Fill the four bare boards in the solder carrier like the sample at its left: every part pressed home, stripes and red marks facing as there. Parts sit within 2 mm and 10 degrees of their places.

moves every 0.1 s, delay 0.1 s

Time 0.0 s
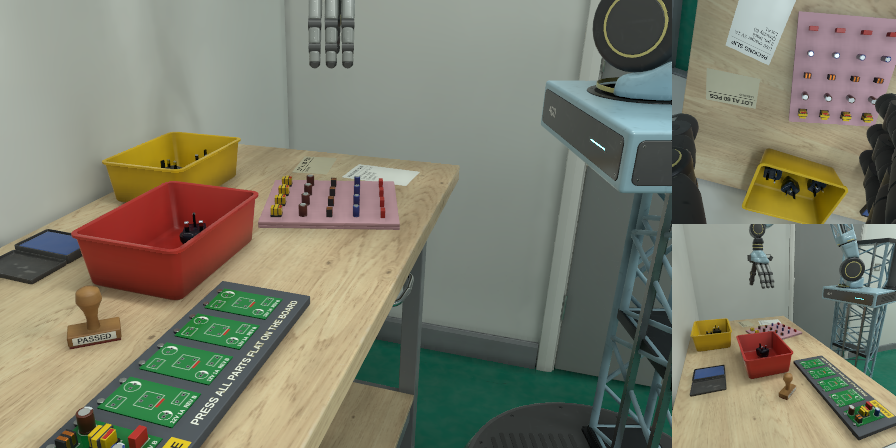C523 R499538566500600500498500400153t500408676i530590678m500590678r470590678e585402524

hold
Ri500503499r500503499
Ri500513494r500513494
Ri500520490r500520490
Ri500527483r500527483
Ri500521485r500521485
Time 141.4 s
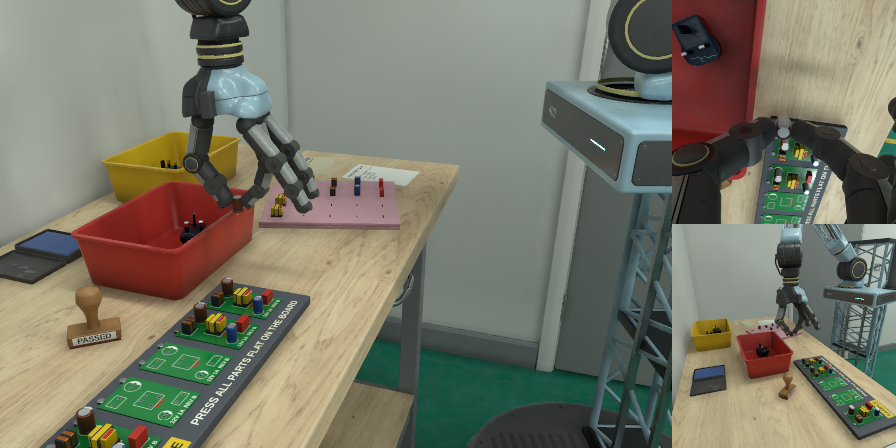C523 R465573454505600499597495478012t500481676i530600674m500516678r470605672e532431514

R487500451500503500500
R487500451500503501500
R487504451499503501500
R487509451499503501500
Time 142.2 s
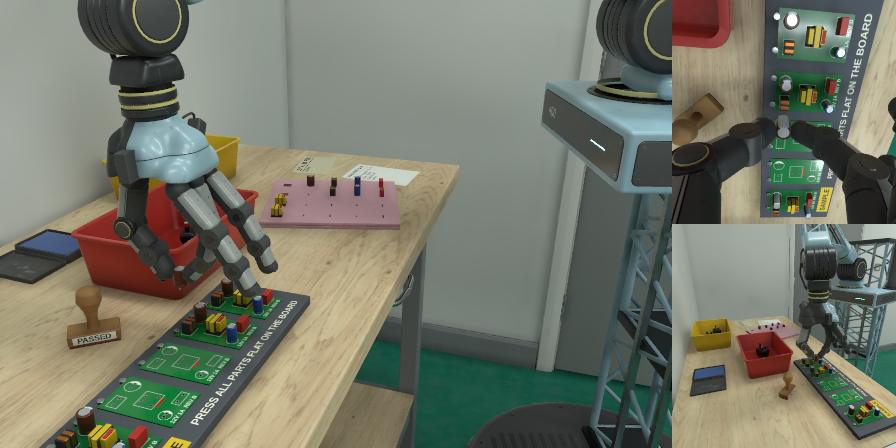C523 R454581412506600499595494469012t500481676i530600674m500516678r470605672e516447486

R495517480
R497512488
R499506495500500501500
hold
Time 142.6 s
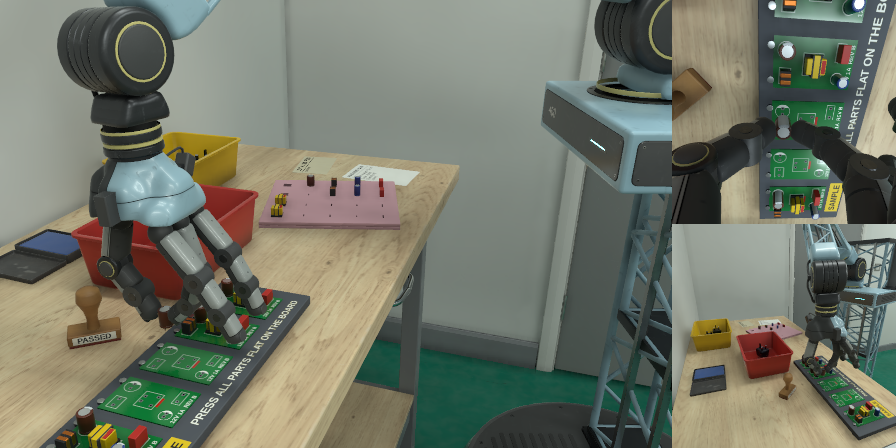C523 R452588404506600499594494467012t500481676i530600674m500516678r470605672e512454478

hold
hold
hold
hold
R501506499
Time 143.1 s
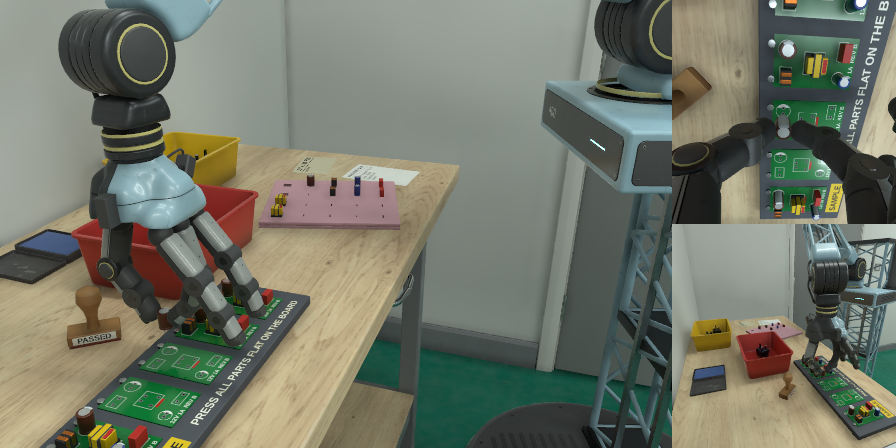C523 R452588404505600499594495467012t500481676i530600674m500516678r470605672e512454478

R502513498500500501500
R501514499
R500511500
R500509501
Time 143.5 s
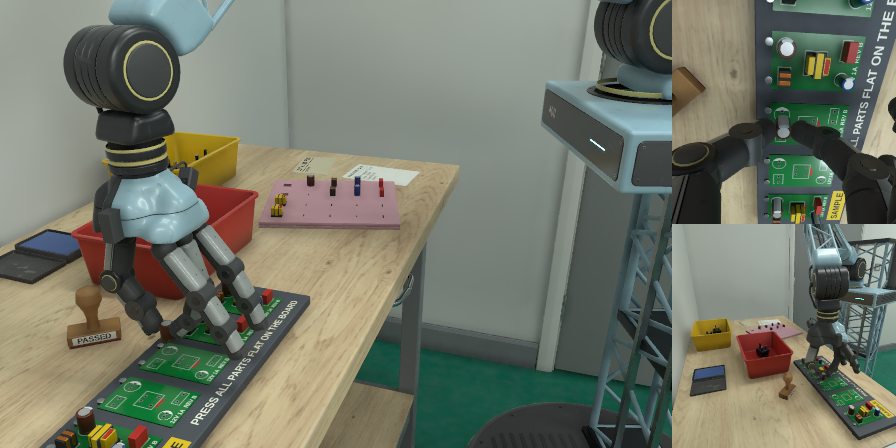C523 R452592403504600499594496467012t500481676i530600674m500516678r470605672e511456476

R501508500
hold
hold
R500500500
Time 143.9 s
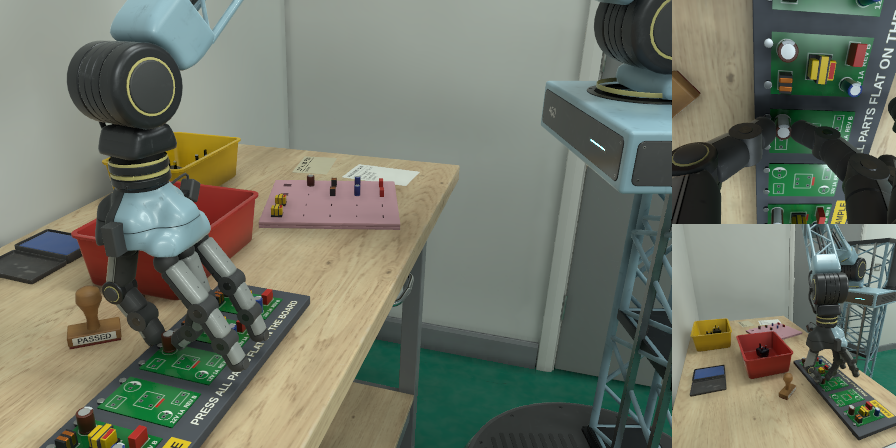C523 R452595403504600499594496467012t500481676i530600674m500516678r470605672e510458476

hold
Rt500508497i500502499m500489496r500501499
Rt500514494i500504498m500479491
R500502500t500522490i500502499m500468484r500500499
R500504500t500522490i500498501m500467483r500496502
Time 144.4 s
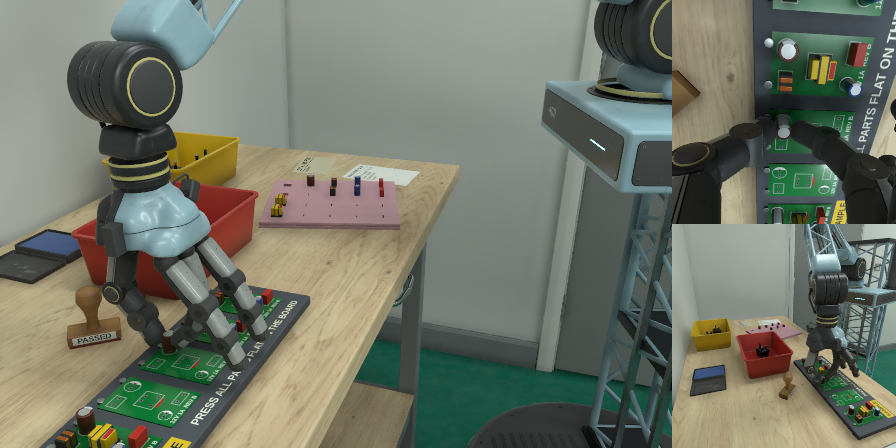C523 R452595403504600499594496467010t500482675i530602673m500515678r470605671e510458476

R500506500i500495502r500494503
R500507500i500495502m500467483r500492504
R501508500i500496502
Ri500497501r500496502
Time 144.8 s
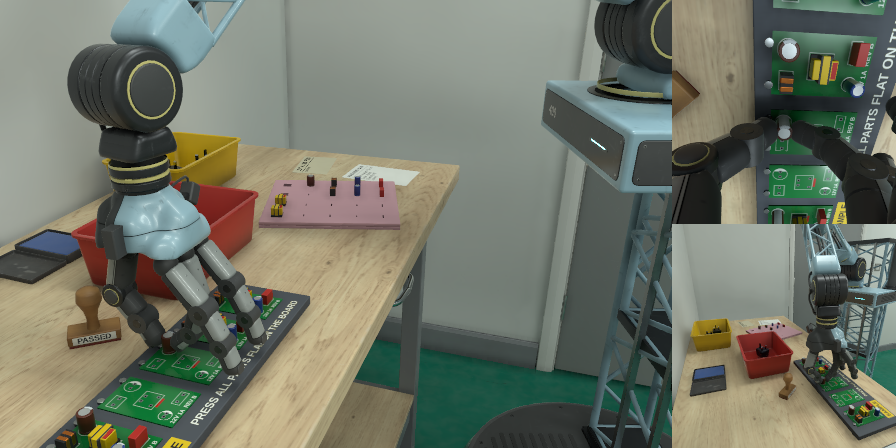C523 R452596403504600499594496467009t500483675i530597675m500515677r470598675e510458476

R501506500
R501502500
R501498500e499501503
hold
hold
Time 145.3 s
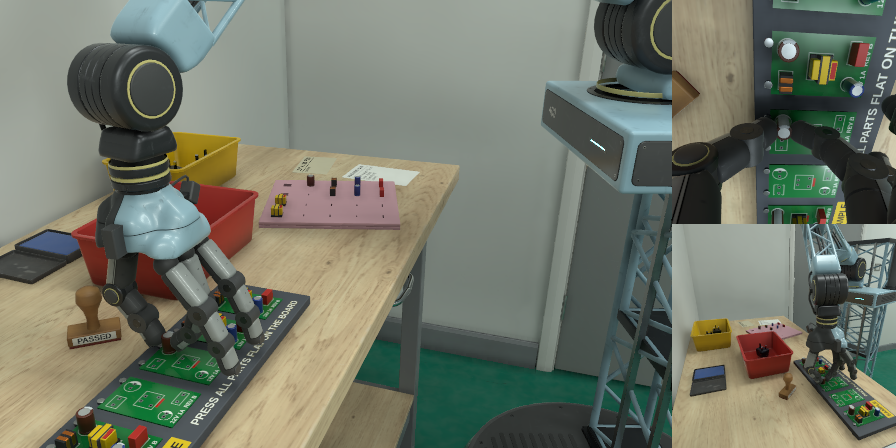C523 R452596403504600499594496467009t500482675i530595676m500515678r470596676e510458476

Rt500517493m500475488r500499500
R500500500t500506498m500491497
Rt500499500m500500501r500501500
Rm500501500r500501500
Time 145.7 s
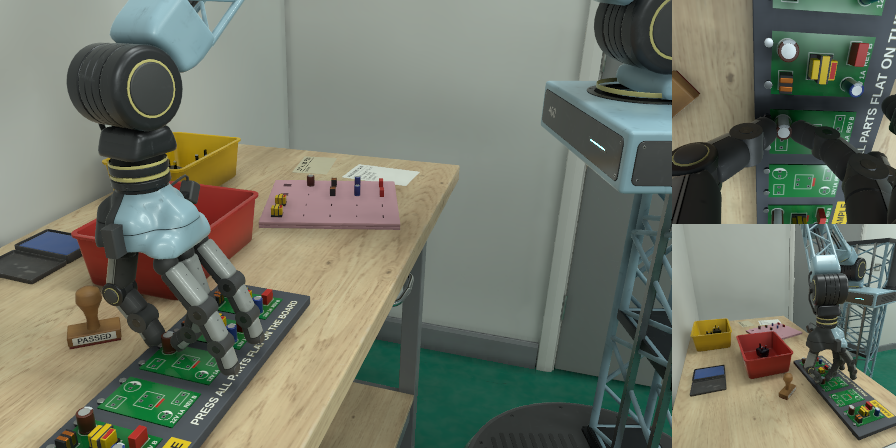C523 R452596403504600499594496467011t500481675i530595676m500516678r470595676e509459477

R500499500
R500497501t500500499m500501499
R500494501t500498499i500502499m500502499r500502499
R501490501
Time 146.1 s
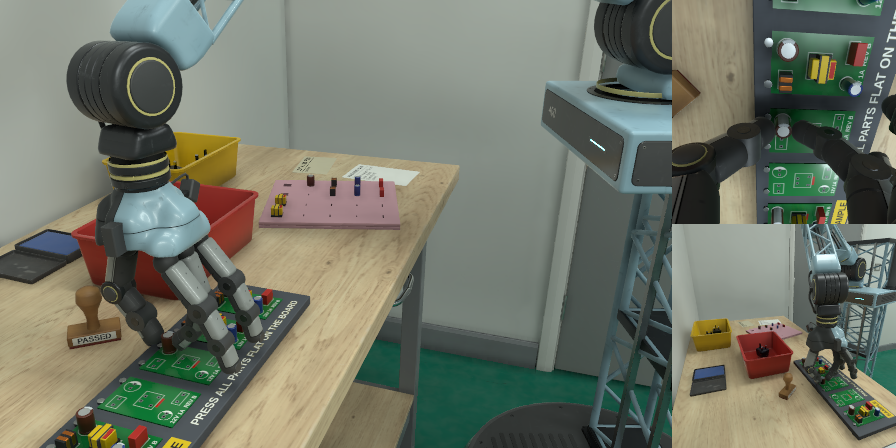C523 R452595403504600499594496467015t500480675i530595676m500517678r470596676e510458477

R502485504
R505482510t500500501i500512494m500502500r500513493
R509485520500499500500t500500501i500520489r500517490
R513491529500498500500m500501501r500516490
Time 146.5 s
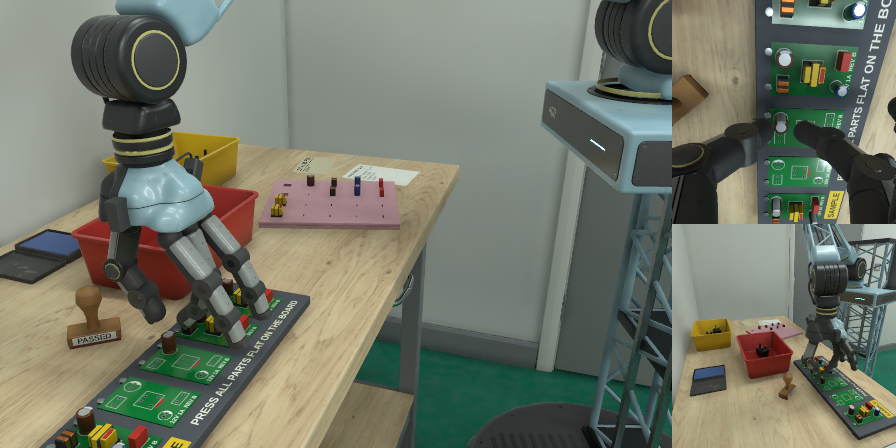C523 R453588406504600499595496468018t500478675i530603672m500519677r470604672e512454479

R517495539500498499500t500499500i500514490r500515489
R520496547500497499500i500510492r500511491
R522497552500497499500i500508494r500507494
R523498554500497499500i500505496r500504497
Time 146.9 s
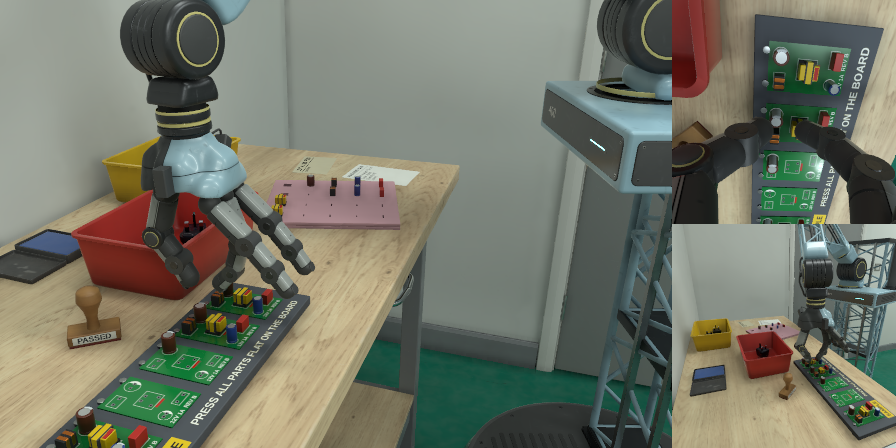C523 R461586424504600499596496471020t500478676i530621660m500520678r470622659e517445490

R524499554500496500500
R524500554500496500500
R524500554501497499500
R523500554501497499500
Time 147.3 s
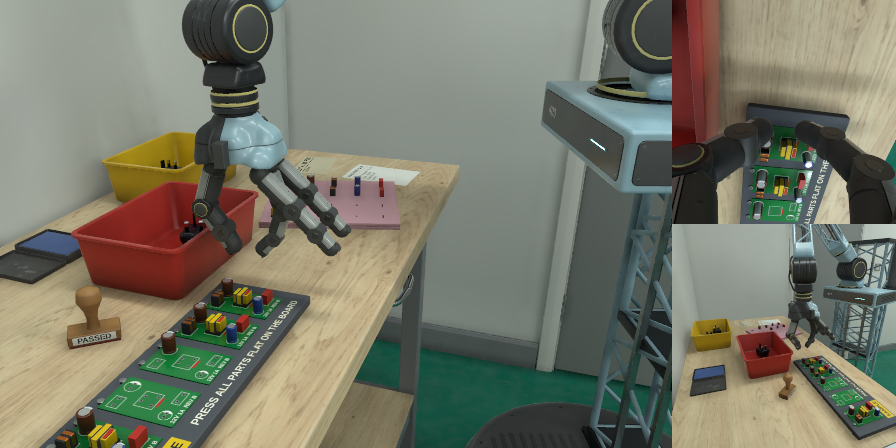C523 R472586448504600499597496477020t500477676i530625657m500520678r470625657e526436505

R523500554500496499500
R524500554500496499500
R524500554500497499500
R524500553501497499500
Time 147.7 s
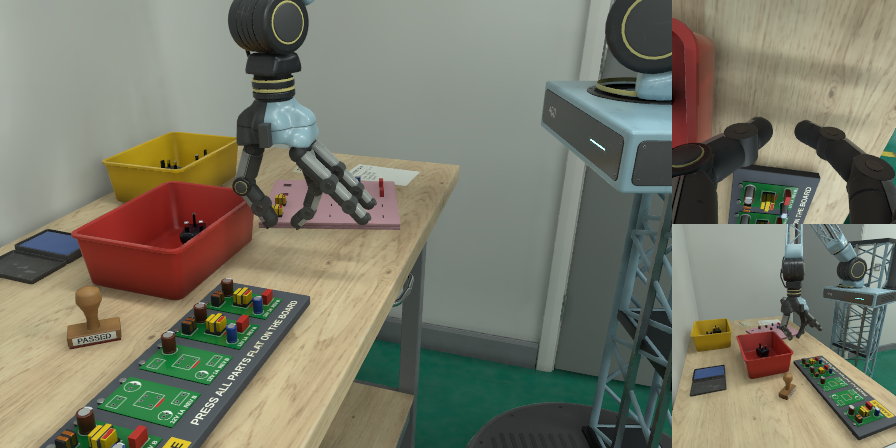C523 R482586471504600499598496482020t500477676i530625657m500520678r470625657e536429519

R524500554501497499500
R523500554500497499500
R523500554500497499500
R524500554500497500500
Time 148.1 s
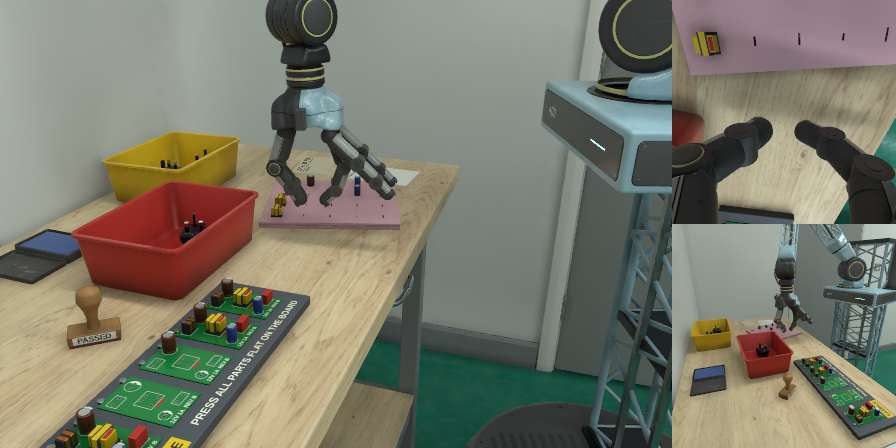C523 R492586495505600499599495487020t500477676i530625657m500520678r470625657e547425532

R524502554501497500500
R524504554501496499500
R522506552500496499500
R521508549500497500500
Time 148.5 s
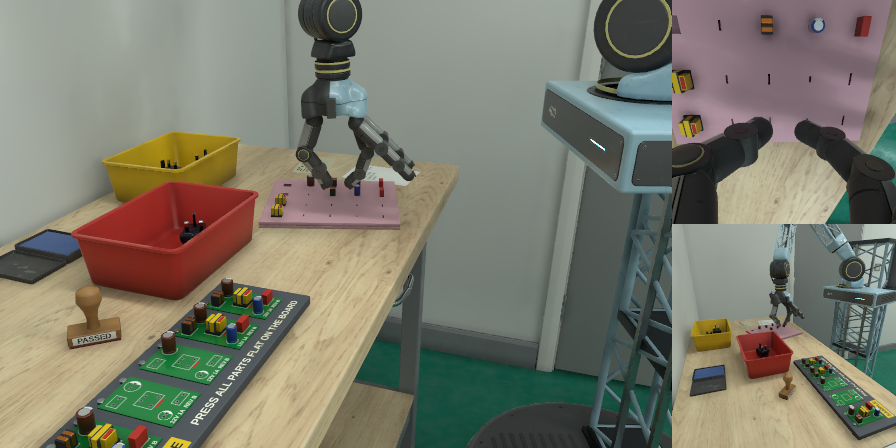C523 R503587519505600499600495492020t500477676i530625657m500520678r470625657e559422543

R519509542501498500500
R515508533501498500500
R509507522
R506505513
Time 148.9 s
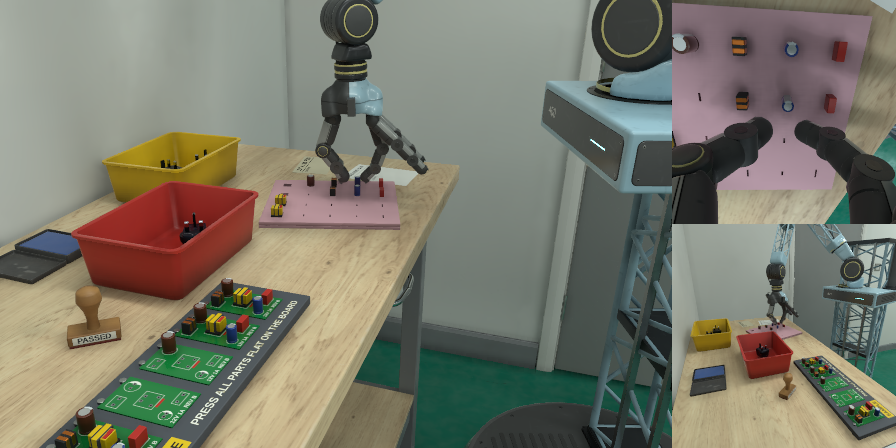C523 R510591536505600500600495496020t500477676i530625657m500520678r470625657e566423553

R502502505
hold
hold
R499505500
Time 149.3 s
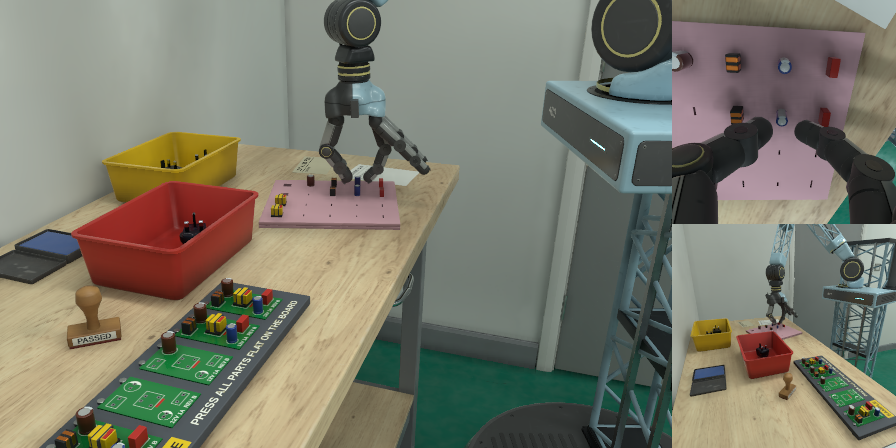C523 R511592538505600500600495496020t500477676i530625657m500520678r470625657e567424554

R499509499
R499510499
R500508500
R501506500
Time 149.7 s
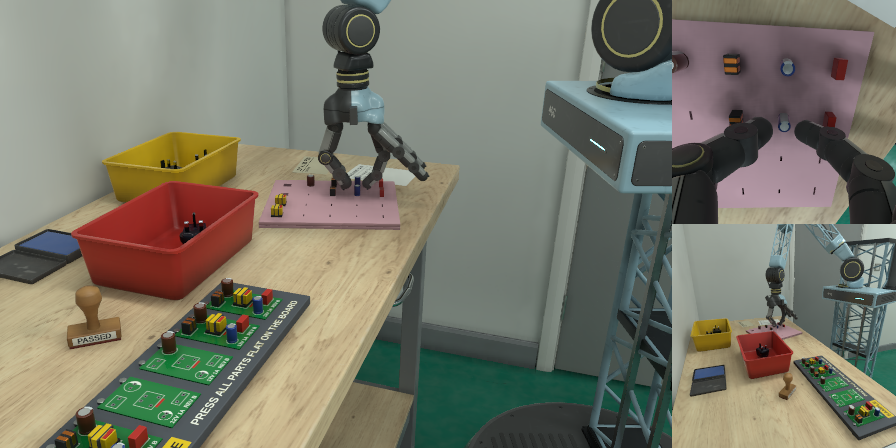C523 R511595538505600500600495496020t500477676i530625657m500520678r470625657e565426555

hold
R500501500
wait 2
R500501500t500503501m500496500
Rt500504501m500494500
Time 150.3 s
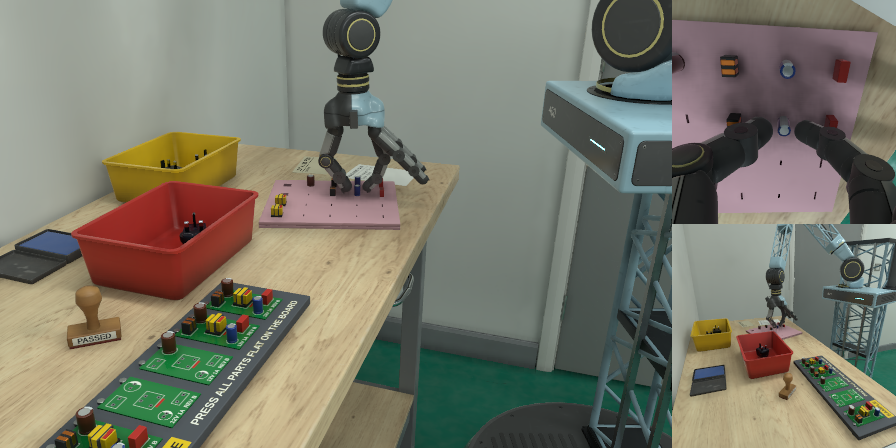C523 R511596538505600500600495496020t500477676i530625657m500520678r470625657e563427555

R500501500t500505500m500494500
Rt500506500m500494500
Rt500506500m500494500
Rt500502499i500499501m500495498
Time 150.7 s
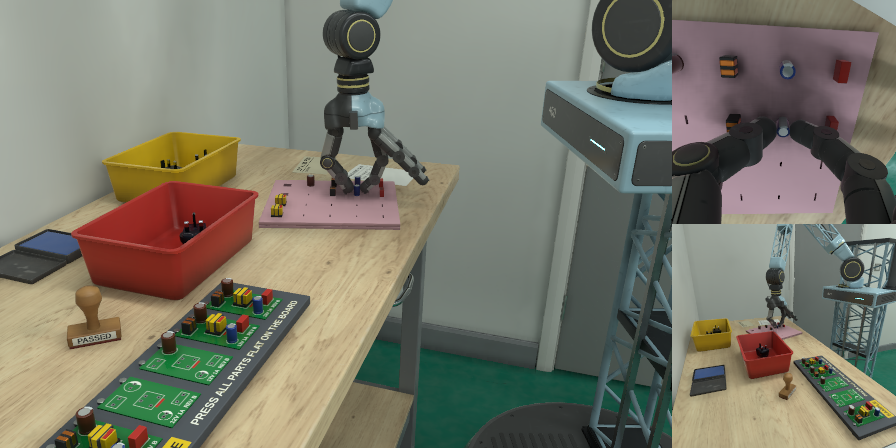C523 R511597538505600500600495496010t500482676i530625657m500515679r470625657e563427555

R500499500t500504498i500496504m500491496r500496504
R500496500t500504497i500493506r500493506
R500489500t500507497i500492507m500490496r500491507
R500485500t500507498i500492506r500492506
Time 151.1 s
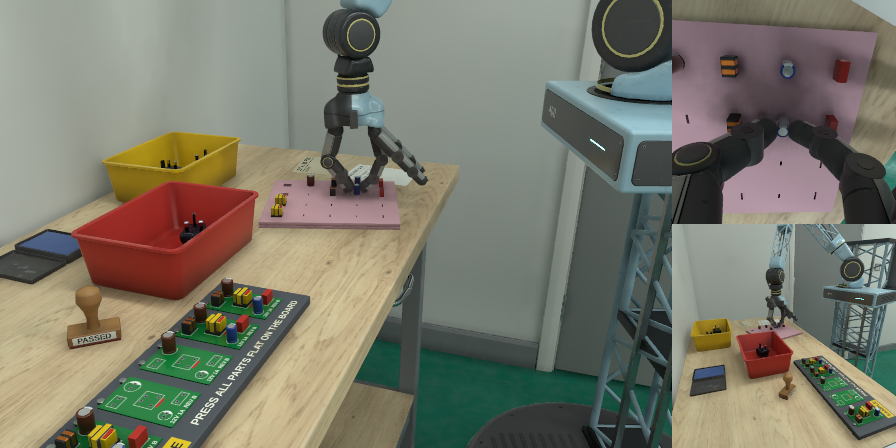C523 R511596538505600500600495496008t500482676i530621660m500513678r470621661e564427555

R501490500i500493505r500496503
Ri500494504
R500500500i500493504r500502499
Ri500493504
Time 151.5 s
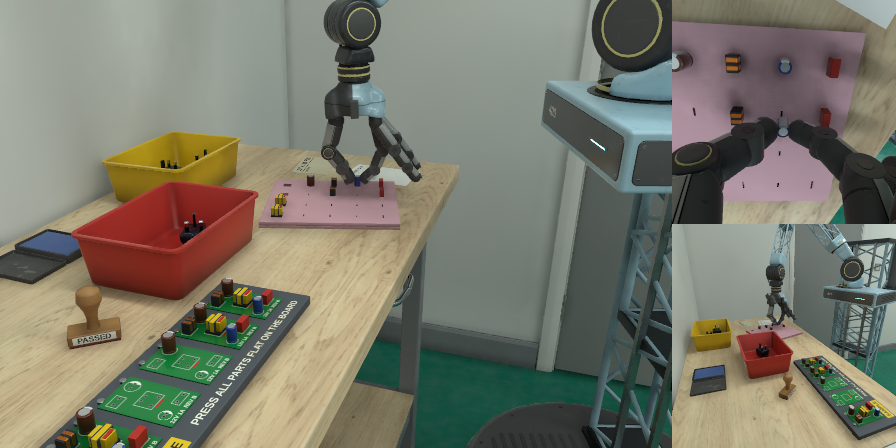C523 R511592538505600500600495496008t500483676i530612667m500513678r470609670e567424554

R499498499i500494504
R498490496i500493504
R497482491
R495483482500501499500i500498501
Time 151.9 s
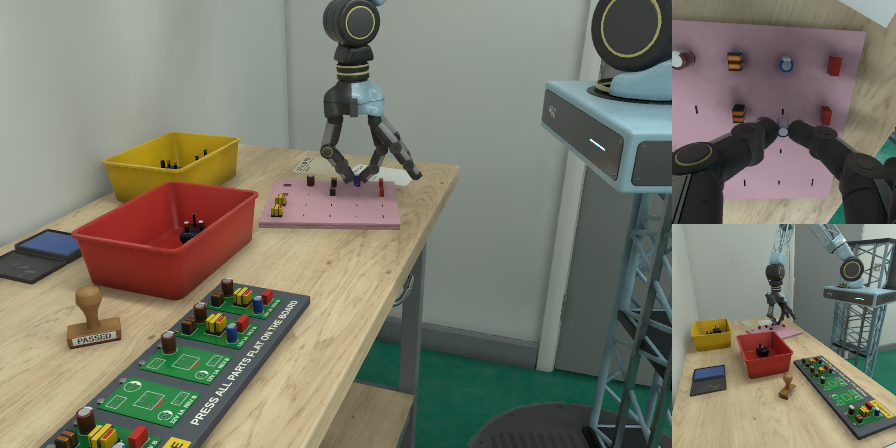C523 R510590537505600500600495496008t500483676i530604672m500513678r470611668e568423553

R492489474i500499500
R488494464500502500500
R486495456500503500500
R485496452499503500500
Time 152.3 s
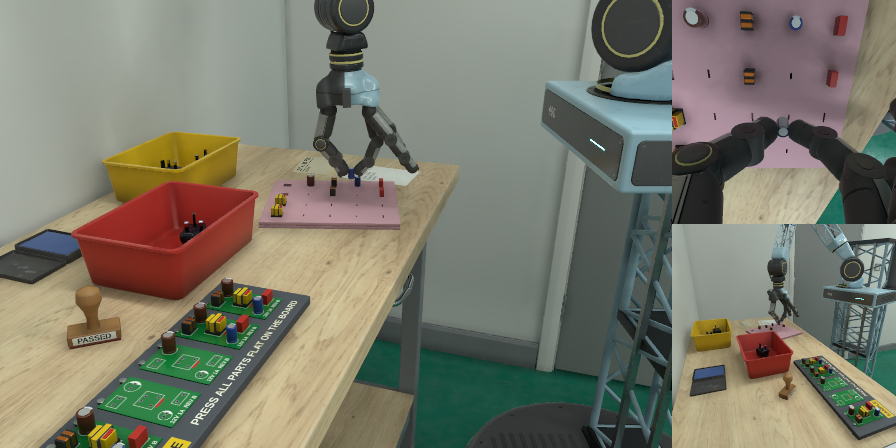C523 R507585526505600500600495494008t500483676i530600674m500513678r470611668e566420547

R484498451499503500500
R484500451500502500500
R484500450500502500500
R484500450499503501500
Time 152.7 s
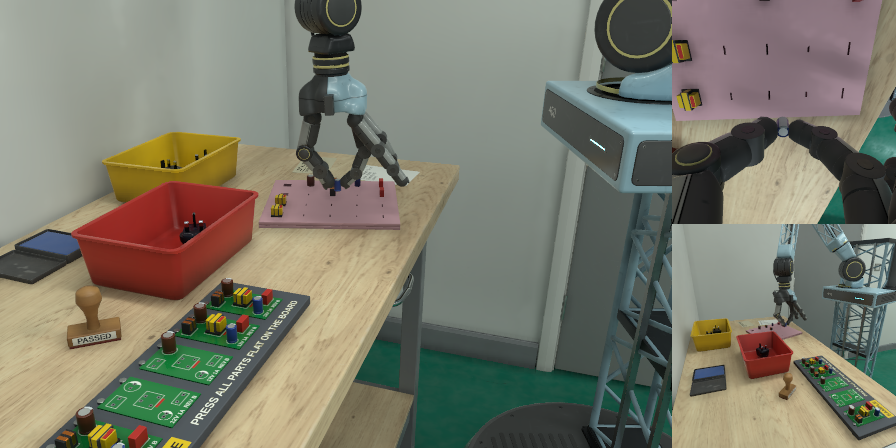C523 R500584505506600500599494490008t500483676i530600673m500513678r470611668e556420537

R484500451499503501500
R484500450500503500500
R483499450500503500500
R484500451500503500500
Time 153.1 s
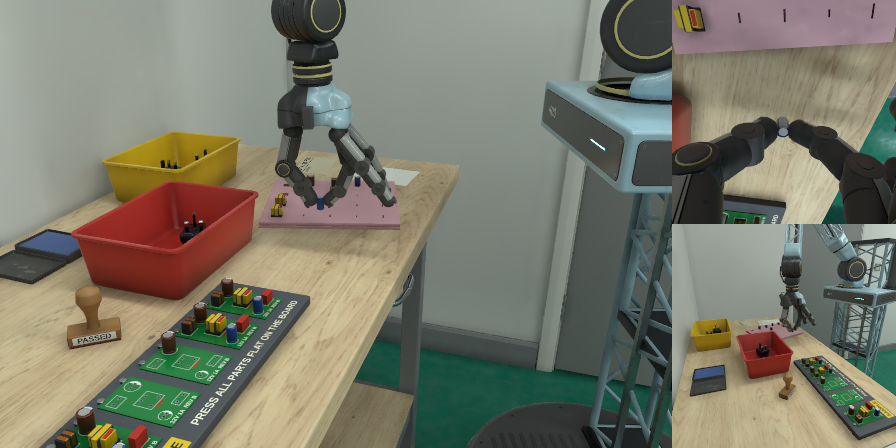C523 R493584483505600500599495485008t500483676i530600673m500513678r470611668e546423526

R484500451499503500500
R484500450499503501500
R484499450500502501500
R484499451500502500500
